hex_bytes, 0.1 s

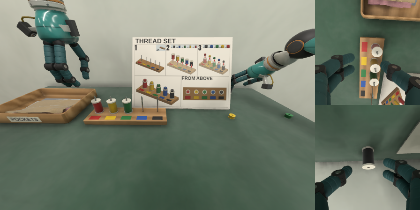R 403 184 494, -2 73 68, -100 0 -2, 53, tips 0 -35 145, 12 35 146, -12 35 147. L -231 96 304, 1 100 0, 1 -1 100, 44, tips 0 31 146, 12 -30 146, -12 -30 147. Base. Head 3 32. Camera 258, 0 53 85, 100 0 0

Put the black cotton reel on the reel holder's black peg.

8007FF83F800800800950800800800800800800800800800800800800800800800A64800800800800800800800800800800800800800800
